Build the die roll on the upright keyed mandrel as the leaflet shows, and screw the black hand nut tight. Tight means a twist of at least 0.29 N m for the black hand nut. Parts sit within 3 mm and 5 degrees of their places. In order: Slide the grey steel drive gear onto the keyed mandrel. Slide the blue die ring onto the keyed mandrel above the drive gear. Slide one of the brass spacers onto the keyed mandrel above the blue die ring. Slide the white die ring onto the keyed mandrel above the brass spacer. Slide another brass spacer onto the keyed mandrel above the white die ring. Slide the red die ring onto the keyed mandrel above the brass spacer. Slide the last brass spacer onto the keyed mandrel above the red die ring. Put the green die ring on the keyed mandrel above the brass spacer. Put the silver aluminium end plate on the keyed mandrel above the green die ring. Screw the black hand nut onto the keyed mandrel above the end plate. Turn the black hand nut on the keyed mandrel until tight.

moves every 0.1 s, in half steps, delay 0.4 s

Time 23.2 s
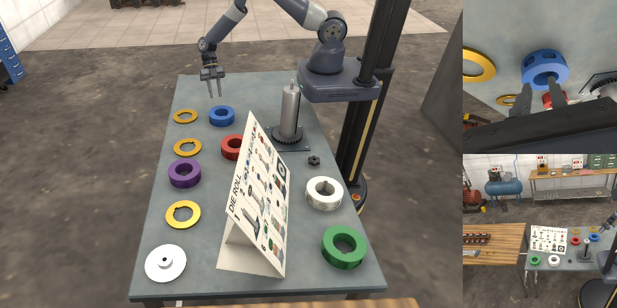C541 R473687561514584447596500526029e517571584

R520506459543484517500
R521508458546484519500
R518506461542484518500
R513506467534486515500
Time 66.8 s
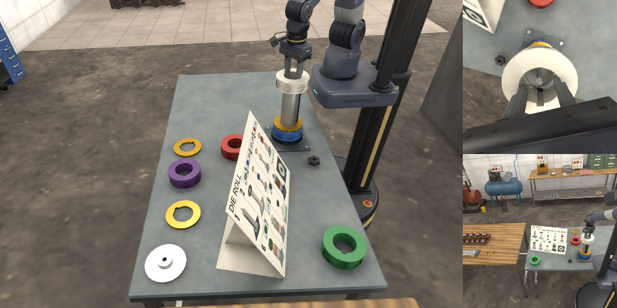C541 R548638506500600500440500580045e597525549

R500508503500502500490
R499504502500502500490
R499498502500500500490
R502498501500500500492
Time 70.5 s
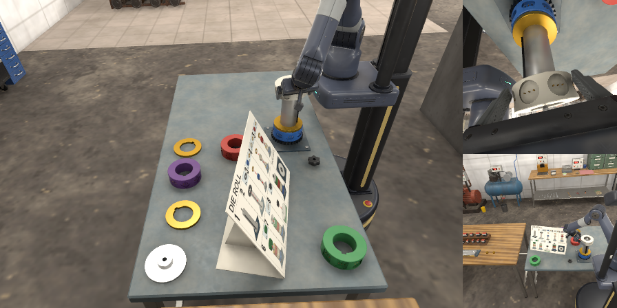C541 R549650498498573568401507489106e579545509

R492504519507534501500
R493504522509538502500
R495506522509536505500
R496508517507532508500
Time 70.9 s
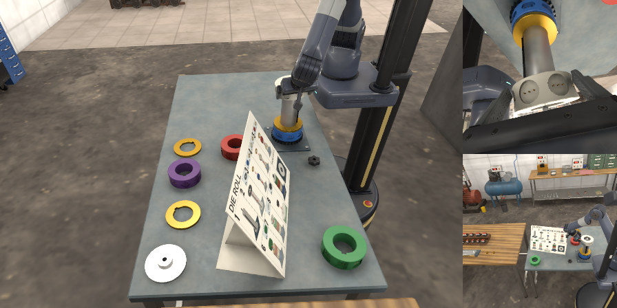C541 R548650498502574568400507495105e577545509

R499508517507524508500
R502508517507518508500
R502508517505510507504
hold
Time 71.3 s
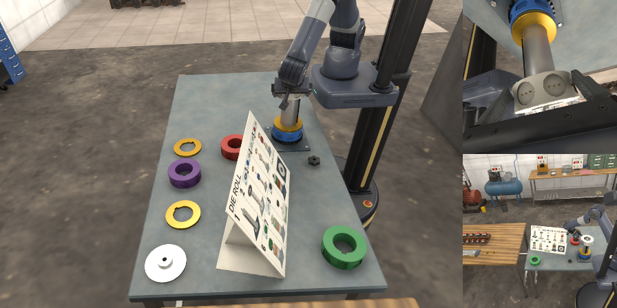C541 R547650498515572568401506516106e573548509

hold
hold
hold
hold
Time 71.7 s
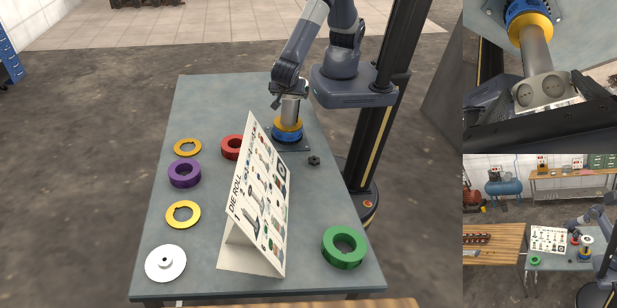C541 R546650499521571567404500530105e570549509

R503502515506506502500
R500498516510514503500
R499500517513516503500
R499504517512516502500
R500504516509512502500
R502504514504506501500
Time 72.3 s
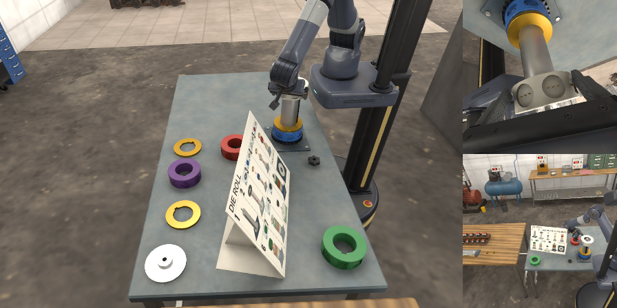C541 R545651499523570568406498534105e569550509

hold
hold
R504504514507500495500
R507506513512500492500
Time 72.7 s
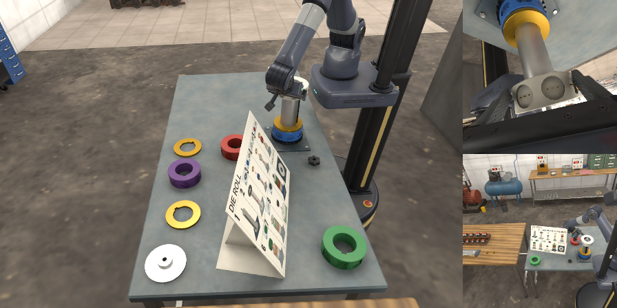C541 R545651499526567569408495540106e568552508

R507516513511500493500
R504530514
R504544514
R504558514
R504568514
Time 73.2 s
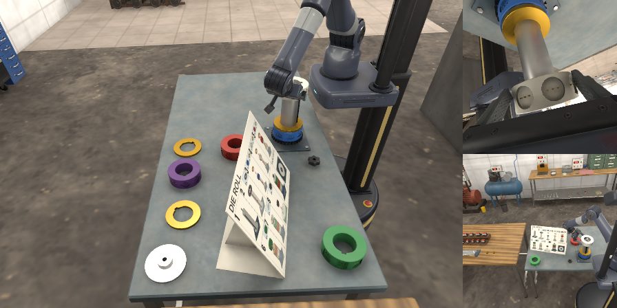C541 R545652499529563572408497539106e566555505

R504576514
R506578512
R506576512
R506566512
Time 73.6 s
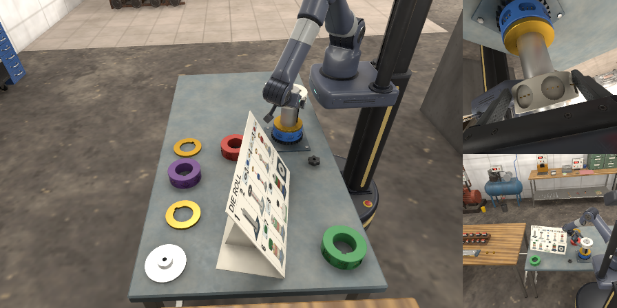C541 R545662499529563572408497540106e563560503

R506554512
R506540512
R506524512
R506512512
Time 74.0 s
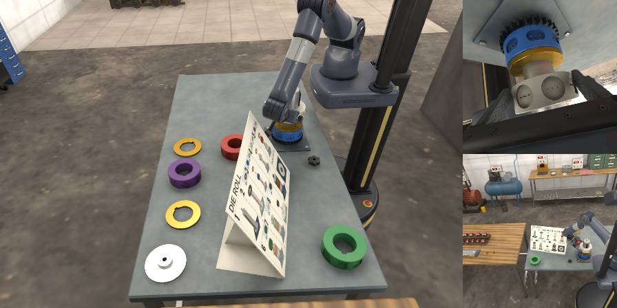C541 R545679499529562572408497540106e559572496

hold
hold
hold
R501502506501498498510
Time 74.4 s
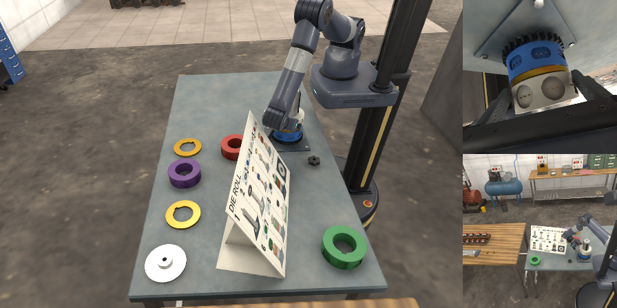C541 R545685499529563572408497540106e557576494

R498500496
R491494480
R484486462
R478478447
R474470443496500502460
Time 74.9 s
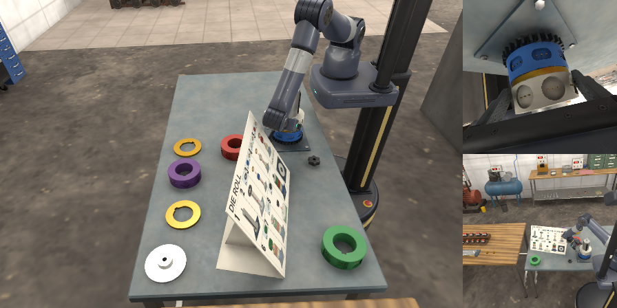C541 R545685499529562573408497539110e557577494

R471460459466498511460
R465450483437494518460
R443452511433488520460
R413466528445482518460
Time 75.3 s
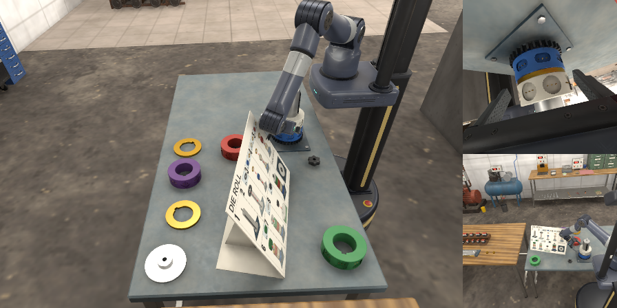C541 R541681490529562573408497539110e558580492

R389484537463484514460
R376500537477488510460
R369512536483492505465
R370518537488496503500
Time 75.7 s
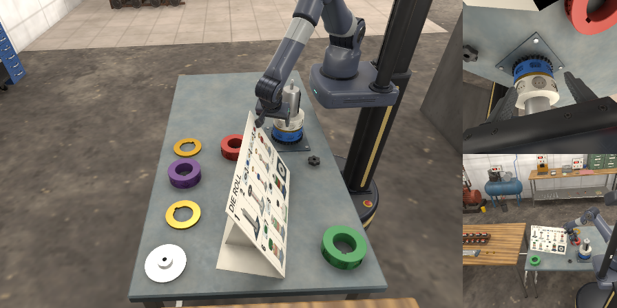C541 R530672488515589543406501533078e561560504

R370520537488498503500
R372518536488500506500
R373520537488500506500
R376520537488498503500
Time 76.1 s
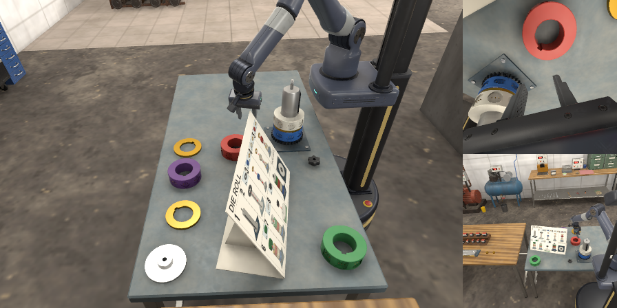C541 R499673497507596527403500525037e548561518

R389520537488496503500
R404518533489494504500
R436512523492494504500
R462508516495496503500
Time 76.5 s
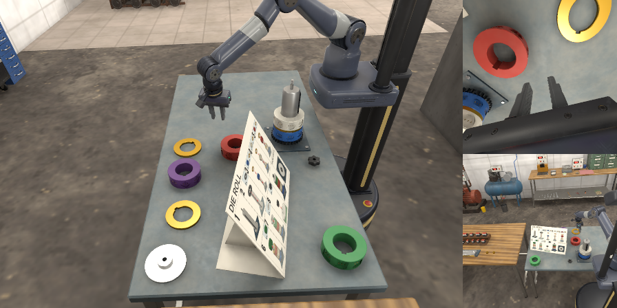C541 R475677503505598519403500524029e538570523

R485504509
hold
hold
hold
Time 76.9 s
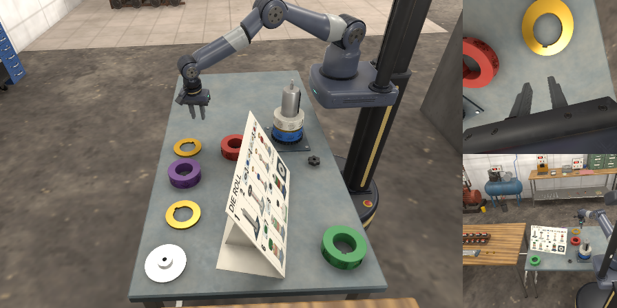C541 R456680510502599512402500520029e527586530

hold
hold
R503498500
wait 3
B499503500
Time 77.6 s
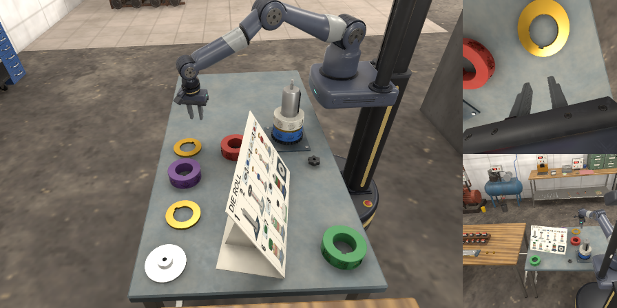C541 R455681510502599511402500520029e527586530

B497512500
B493525500
B489539499
B487549499
B485555499
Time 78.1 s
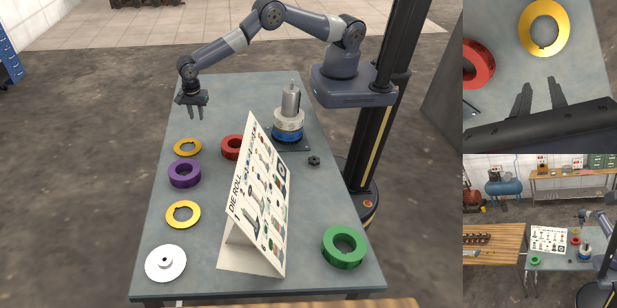C541 R456681509502599511402500520029e528586528

B484557499
B484558499
B485555500
B487549500
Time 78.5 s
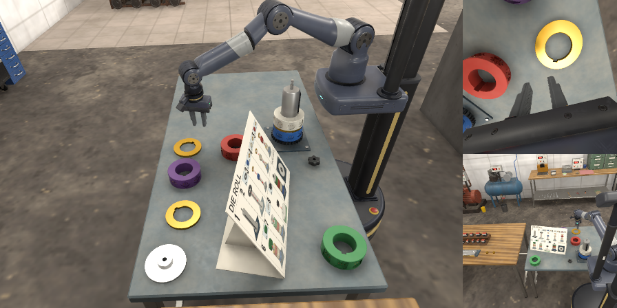C541 R461680492502599511402500520029e534586509

R502498504 B489540499
B493528499
B496515500
hold
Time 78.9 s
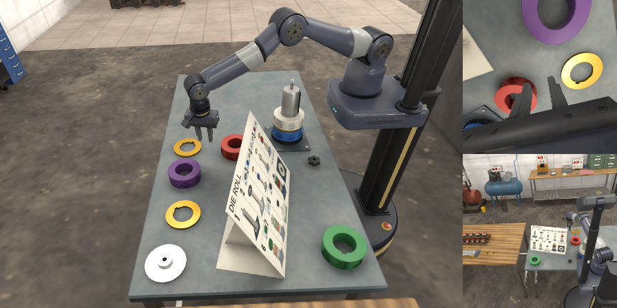C541 R469681468502599512402500520029e541586485

hold
hold
hold
hold
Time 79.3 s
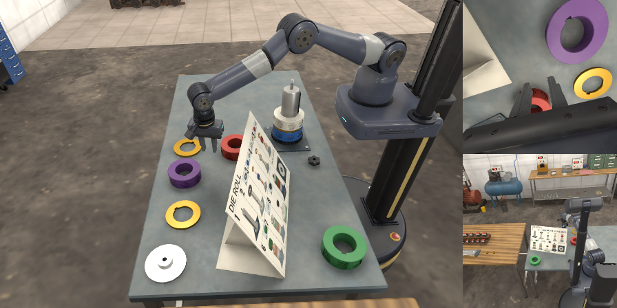C541 R472681458502599512402499521029e543586478

hold
hold
B501503500
B505512500
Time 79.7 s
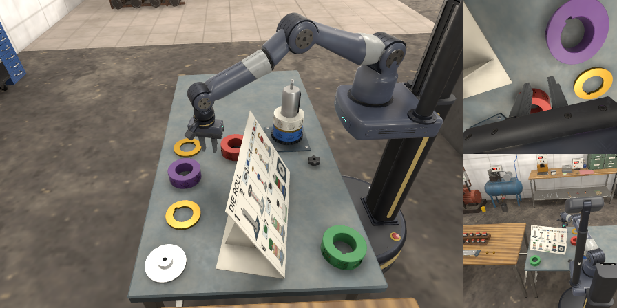C541 R472681458502599511402500521029e543586478

B511524500
B516535501
B519544501
B522551501
B525556501
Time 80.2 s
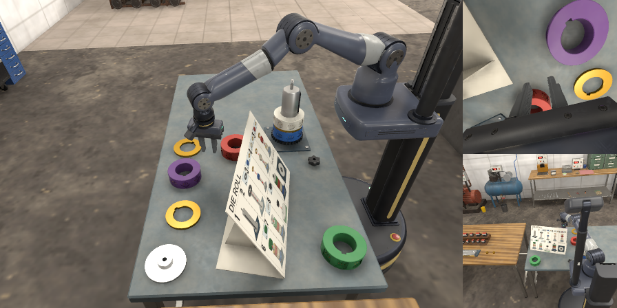C541 R471680455502599511402499521029e541586473

B526558501
B526558500
B524554500
B521549501
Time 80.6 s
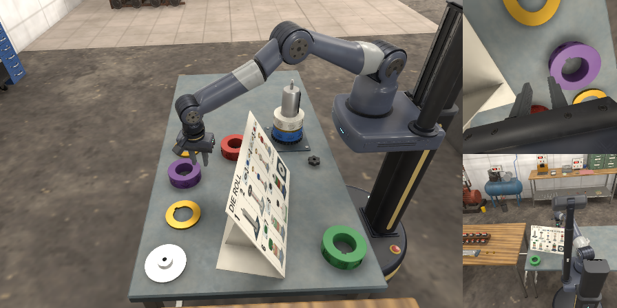C541 R464681437502599511402500520029e535586457

B518542501
B514532501
B509520500
hold
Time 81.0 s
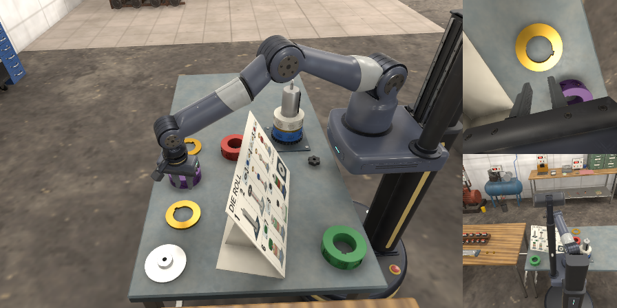C541 R452681409502599512402500520029e523586427

hold
hold
hold
hold
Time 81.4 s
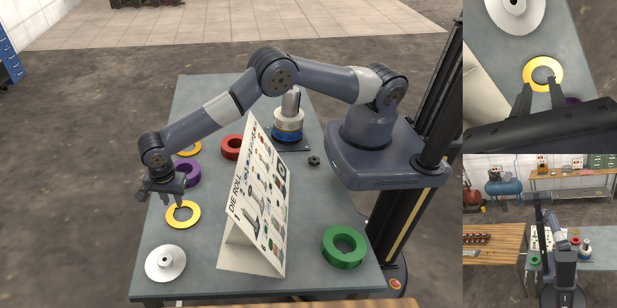C541 R448681397502599512402500520029e519586417

hold
hold
R504502508497494500500
R508508516494484501500
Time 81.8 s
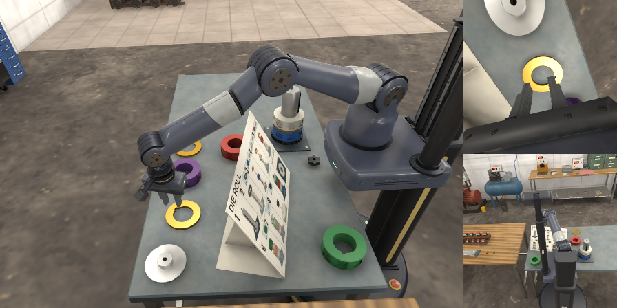C541 R448681397502599511402500520029e519586417

R512518527492472501500
R514528537487462500500
R513550538487462500500
R511566532489468501500
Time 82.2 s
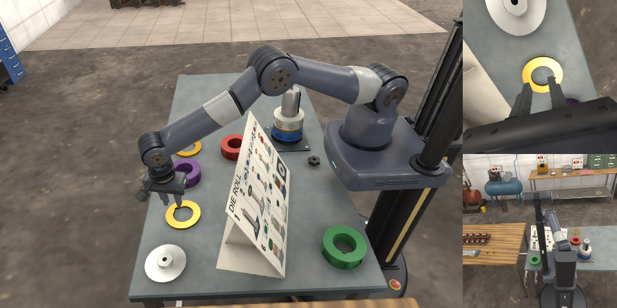C541 R448681398502599510401500517029e519585418

R509562520493478499500
R506542512497488500500
R502518504
hold
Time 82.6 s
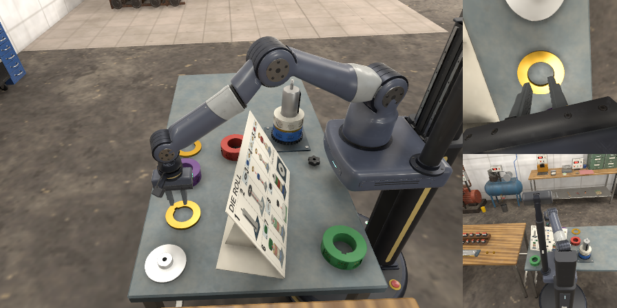C541 R451692406500600501401500488029e518584424

hold
R499514504
R495530509
R497536507
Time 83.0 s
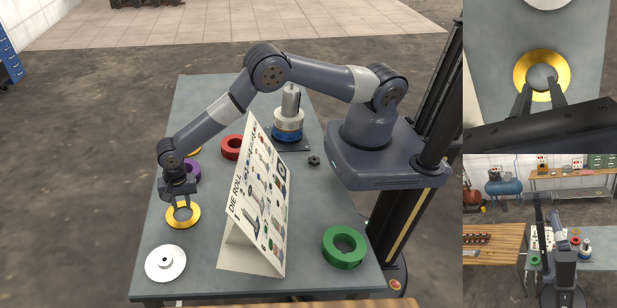C541 R451698407500600500402500483029e517587424

R499530504
R500522503
R502514501500500500536
hold
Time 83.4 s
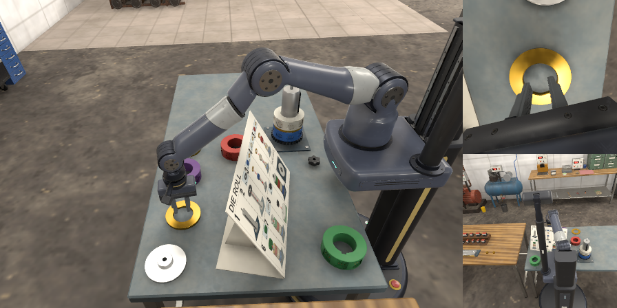C541 R450702408500600500401500483029e516590425

R502502501
hold
hold
hold
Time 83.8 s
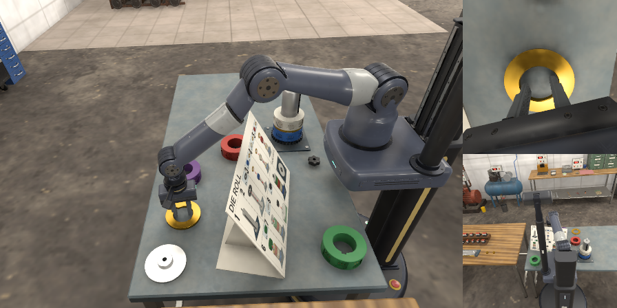C541 R450707408500600500401500483039e514594425

hold
R502498501
R502494501
R502486501
R502474501
R500458500
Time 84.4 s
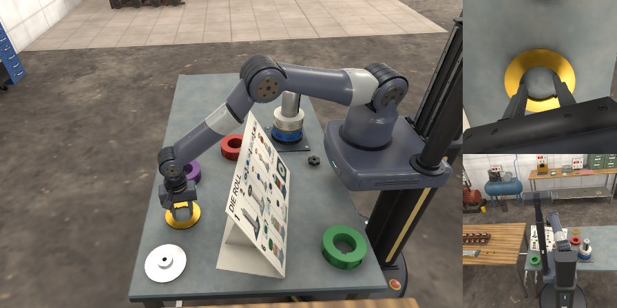C541 R450707408500600500402500482045e514594425

R502448501
R502446501
R502448501
R502460501
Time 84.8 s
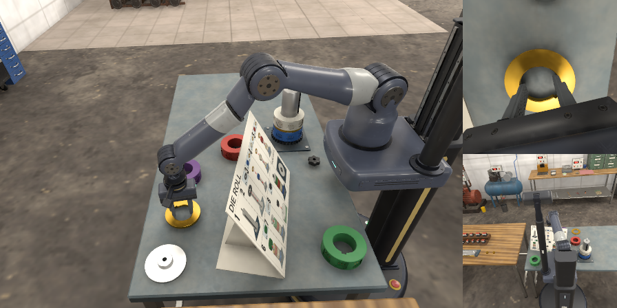C541 R450704408500600500401500483045e515593425

R502474501
R502484501
hold
hold
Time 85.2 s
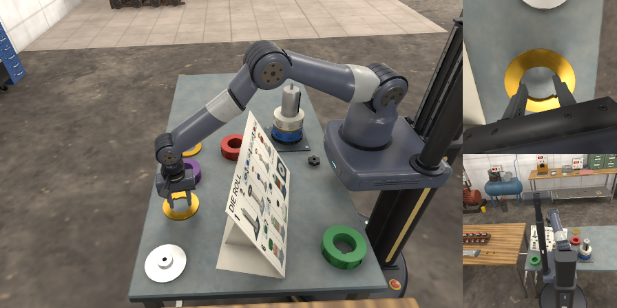C541 R450694408500600500401500483045e517584425

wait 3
R502482504500502500500
R505464509500506500500
R513438523502512501500
R521418537502518501500
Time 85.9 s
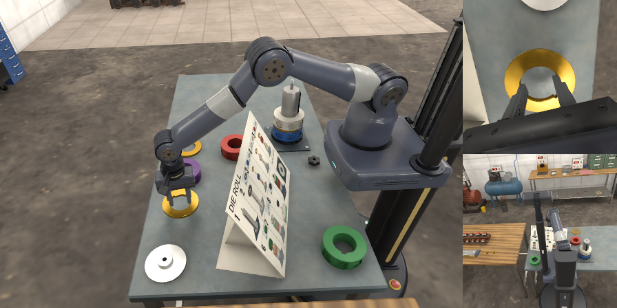C541 R450692408500600500401500483045e518583425

R532402556503530500500
R539398572506538499500
R544402579506542499500
R548404582506544499500
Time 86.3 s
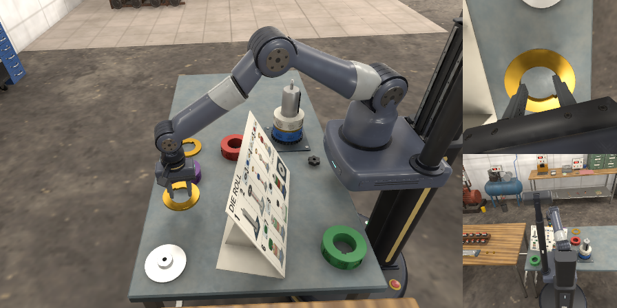C541 R452684411500600501401500489045e520578427

R551406584505546497500
R551408584505546497500
R552414585505548497500
R558418585505548497500
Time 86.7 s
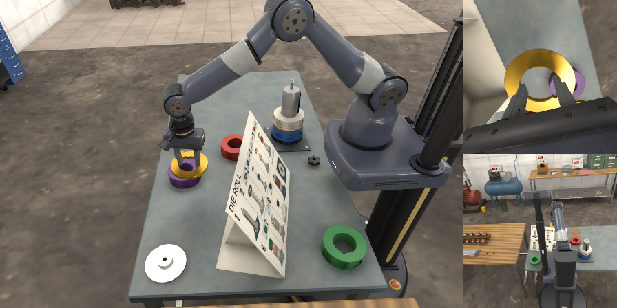C541 R460663426500600504402499518045e529560434

R567424586504550498500
R574434587501550498500
R585450586501550498500
R595464583500552500500
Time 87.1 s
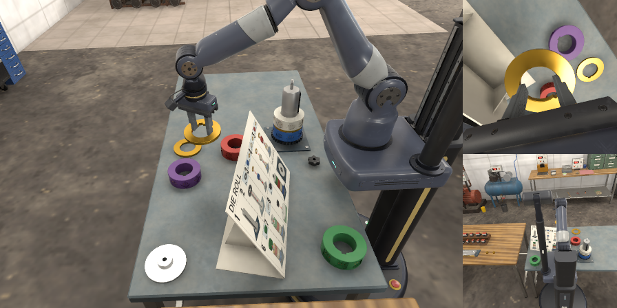C541 R471645444504600507414500551045e541546443

R600476577500550500500
R604484578499550502500
R604490575499550502500
R605492576499550502500
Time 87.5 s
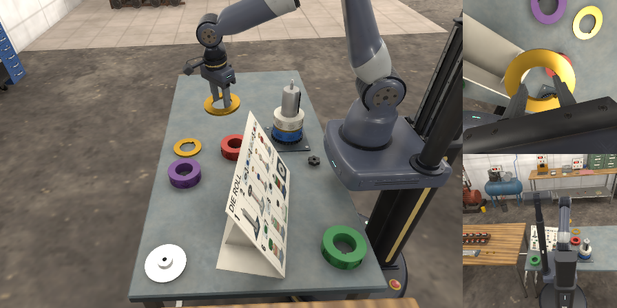C541 R490632464507600505442500582045e561533452

R607496575500550503500
R603500572499548504500
R605502571499548504500
R600506570502548504500
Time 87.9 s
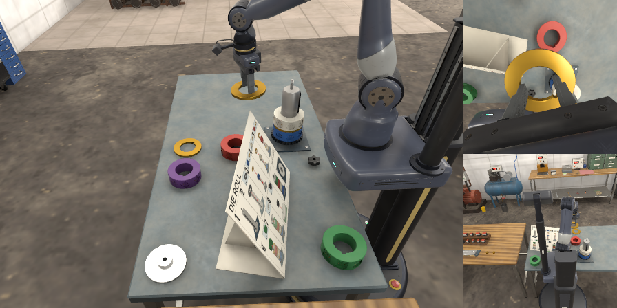C541 R509630479507600502472500596045e573528455

R592510564502544504500
R577510554502536504500
R556508539503526502500
R534504525502516501500
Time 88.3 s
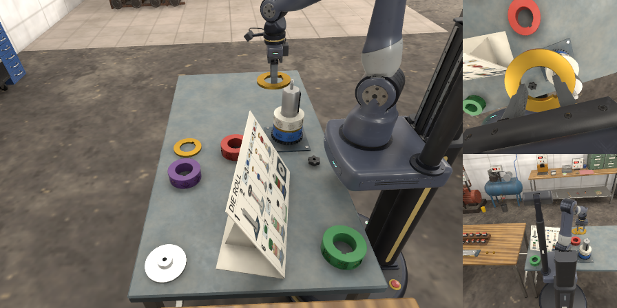C541 R535631497502600499513500599045e590525455

R516500512
R505498504
hold
hold
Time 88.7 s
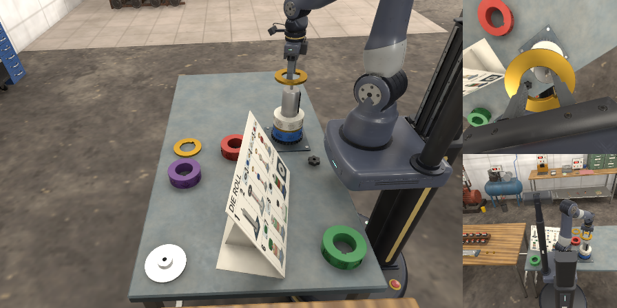C541 R547634505499600500533500594045e594524454

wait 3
R502508507
R503520512
R501528511
R501530506
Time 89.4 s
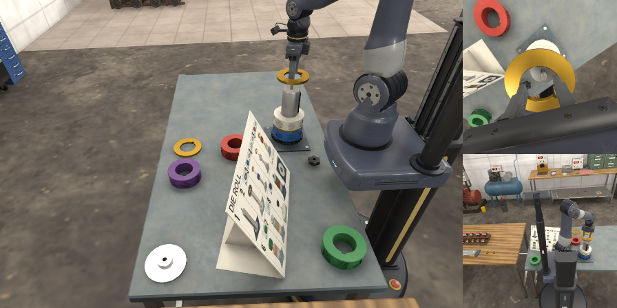C541 R548634506500600500533500594045e594524455

R502534501
R500530500
R501524498
R500516500
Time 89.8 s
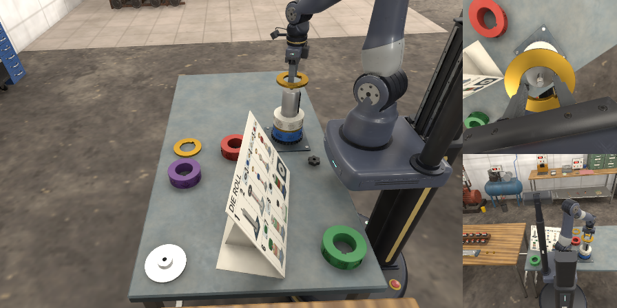C541 R548640508500600500533500594045e590525459

R500510500
R500510500500500500490
R501506498500500500490
R500500500500500500490
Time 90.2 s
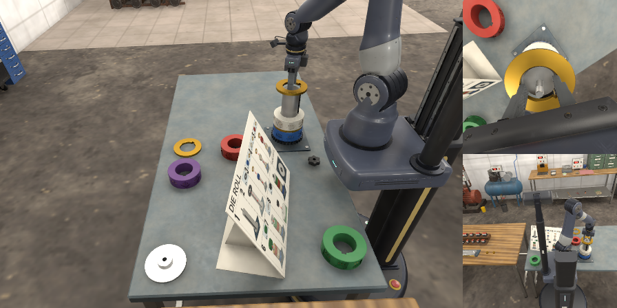C541 R548646508500600500533500594045e587526463

hold
R500498500
R500490500
R499482502498500499540
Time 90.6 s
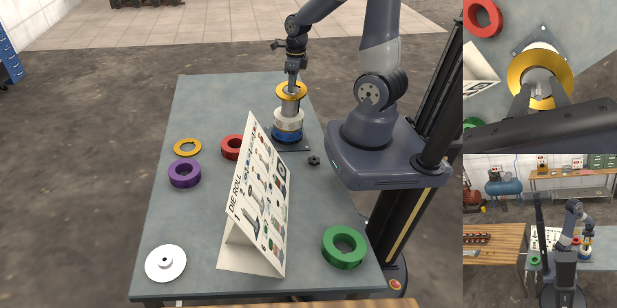C541 R548648508500600500533500594035e586527464

R489474504497506490540
R480472509495514481540
R476480514488522470540
R479492517484530462540
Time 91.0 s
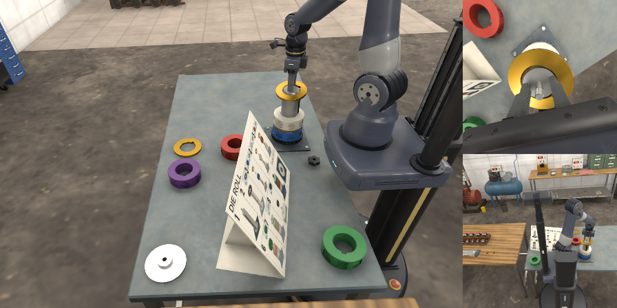C541 R548646508500600500533500594040e587526463

R483498517481532457540
R489500517478532460534
R492502517477534461500
R495506519474536462500
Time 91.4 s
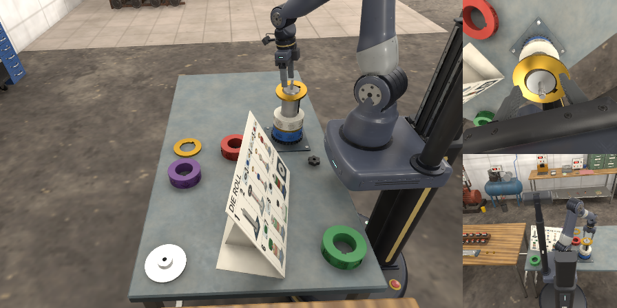C541 R544642510516598493545499589071e582528467

R498514519473536463500
R503522515473534466500
R508534506479526475500
R511542496486518486500
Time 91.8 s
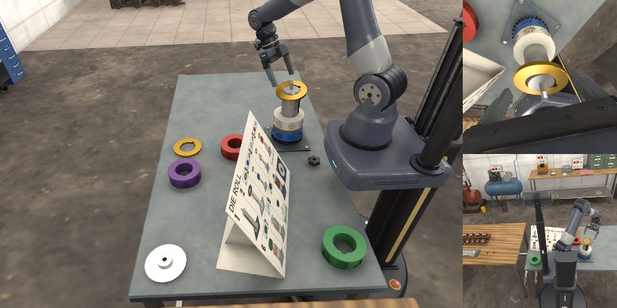C541 R541643515542584466568495573110e563541486

R512534489492510494500
R510520488
R506508492
hold
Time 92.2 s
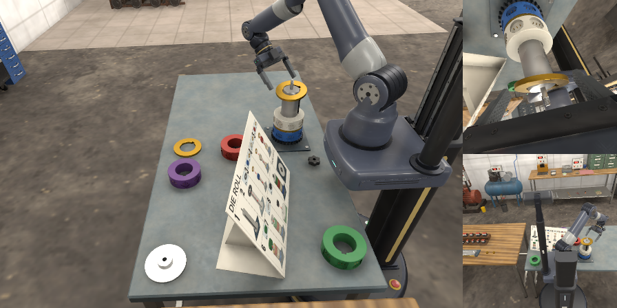C541 R542649517548569446580492560110e557552497

hold
R501498498
hold
hold
